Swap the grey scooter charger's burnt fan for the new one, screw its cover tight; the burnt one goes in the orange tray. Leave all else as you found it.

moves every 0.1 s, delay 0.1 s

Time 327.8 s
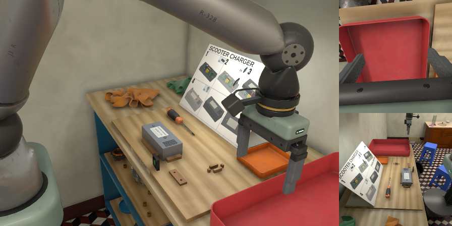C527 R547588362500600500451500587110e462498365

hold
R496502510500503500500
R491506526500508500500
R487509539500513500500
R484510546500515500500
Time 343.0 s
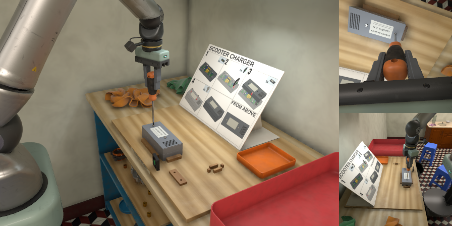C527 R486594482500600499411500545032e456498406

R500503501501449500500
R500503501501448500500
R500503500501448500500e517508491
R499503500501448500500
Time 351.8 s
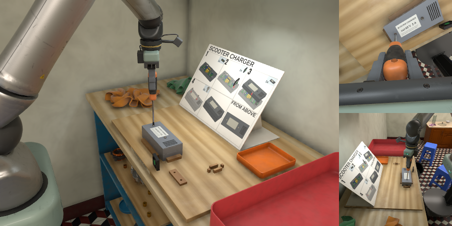C527 R486594482501600499528499404032e466502401

R501504499500445501500
R501503499500449501500
R501503500500468501500
R500503500500489500500
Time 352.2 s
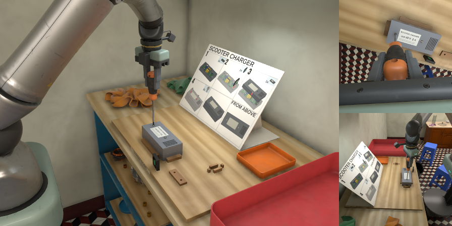C527 R486594482500600500583500444032e473507398

R500503500500498500500
hold
hold
R500499500500505500500
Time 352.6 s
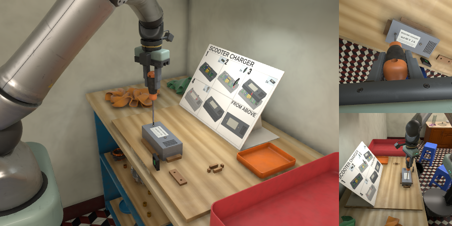C527 R486594482500600500584500445032e473507398

R500495500500514500500
R500494500500530500500
R500497500500545500500
R500500500500552500500
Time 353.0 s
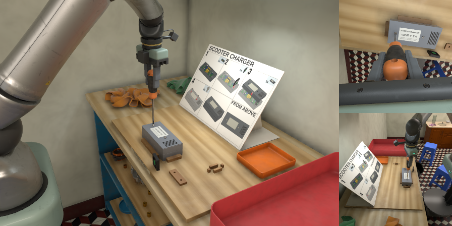C527 R486593482500600500552500415032e468503399

R500500500500553500500
R499499500500553500500
R499499501500554499500
R500500501500554499500
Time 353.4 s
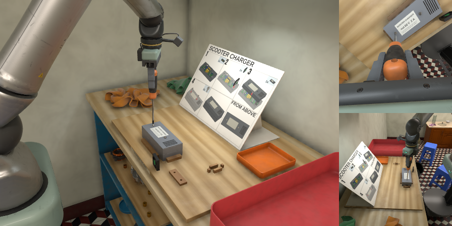C527 R486593482500600500483500401032e462500402

R500500501500553500500
R500500500500553501500
R500500500500553500500
R500499501500553500500e491497506
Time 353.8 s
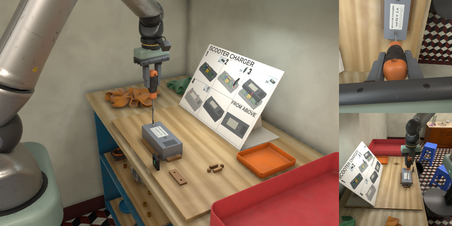C527 R486593483500600500416500446032e456497406

R500499501500553500500
R501500500500553500500
R500500500500553500500
R500500500500554500500
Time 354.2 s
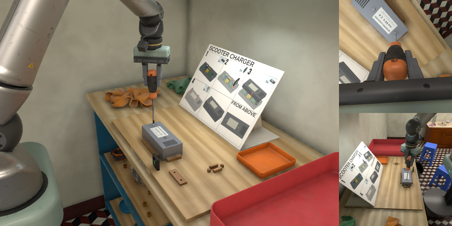C527 R486593483500600500406500534032e450495409

R501500500500554500500
R501500500500553500500
R501500500500553500500
R500500500500553500500
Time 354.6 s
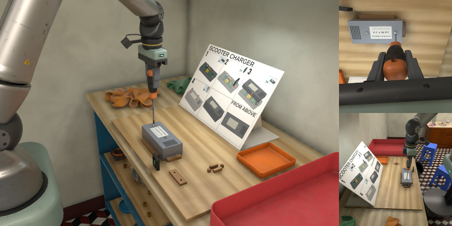C527 R486593483500600500452500588032e447495412

R500500500500553500500
R500500499500554500500
R500500499500554500500
R500500499500553500500
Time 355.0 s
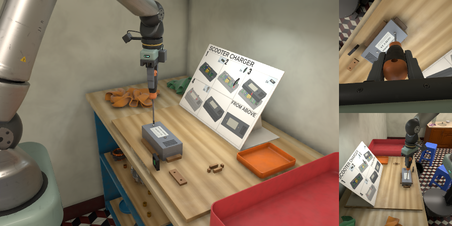C527 R486593483500600500542500591032e441494415

R500500500500553500500
R500500500500554500500
R500499500500553499500
R500499499500553499500e494500503
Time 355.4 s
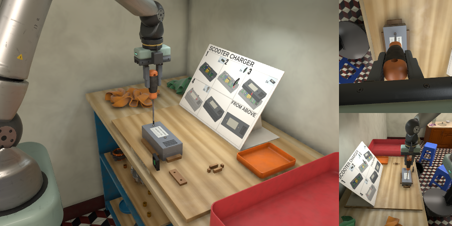C527 R486593483500600500595500531032e438494418

R500500499500554500500
R500500499500554500500
R499500500500549500500
R499500500500530500500
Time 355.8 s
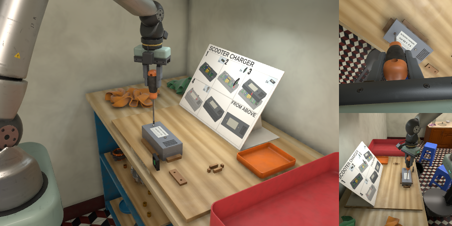C527 R486593482500600500589500454032e435494420

R500500500500510500500
hold
R500500500500500500500
hold
R500504500
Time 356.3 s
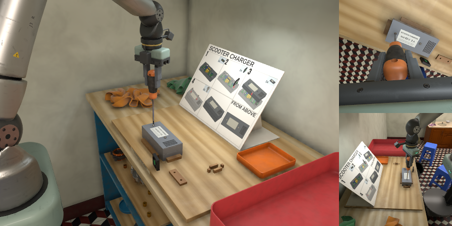C527 R486593482500600500584500446032e434494420

R500507500500496500500
R500505500500477500500
R501503500500457500500
R501503500500447500500
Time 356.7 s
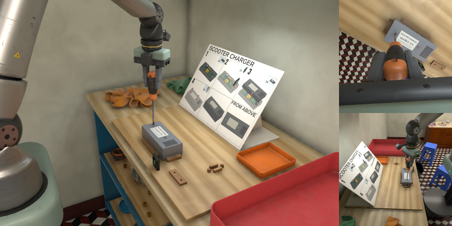C527 R486594482500600500595500467032e435494420

R501503500500445500500
R501503500500445500500
R501503500500445500500
R501503500500445499500
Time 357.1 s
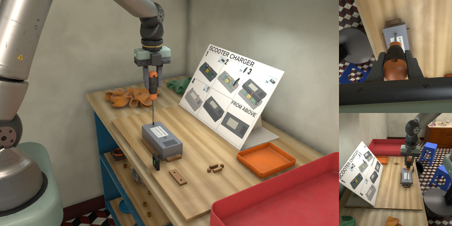C527 R486594482499600500588501548032e439494417

R500503501500445499500
R501503501500445500500
R501503501501445500500
R500503500501445500500
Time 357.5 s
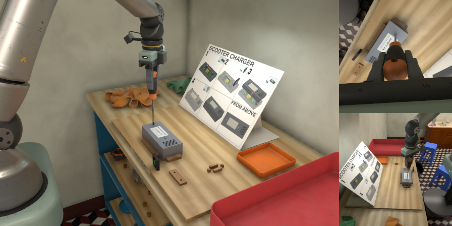C527 R486594483499600500513501599032e444495414

R500503501501445499500
R500503501501445499500
R500503501501445500500
R500503501501445500500
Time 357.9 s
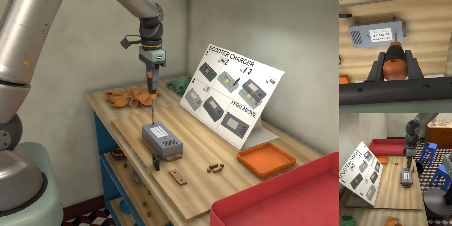C527 R486594482500600499435500576032e447495412

R500503501501445500500
R500503501501444500500
R500503501501445500500
R500503501501445500500e515504491
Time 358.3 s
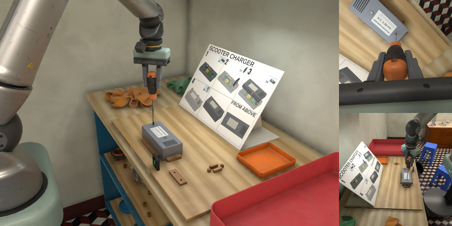C527 R486594483500600499401500513032e450496410

R500503501501445500500
R500503500501445501500
R500503500501444500500
R499503500501445500500
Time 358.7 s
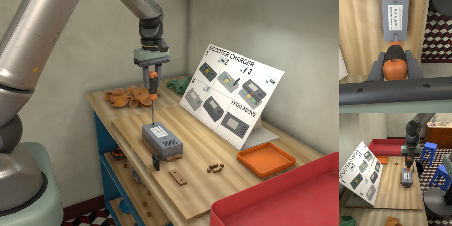C527 R486594482500600499424500435032e456498406

R500504500501445501500
R500504500500444501500
R500504500500445501500
R500504500500445501500e520512489
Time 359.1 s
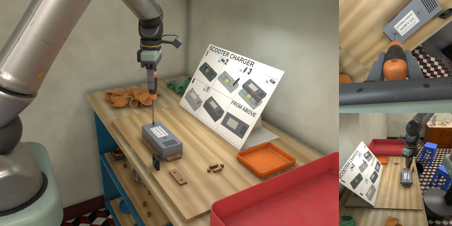C527 R486594482501600499498499400032e462500403

R500504499501445501500e522514489
R501504499501445501500
R501504500500449501500
R501503500500468500500
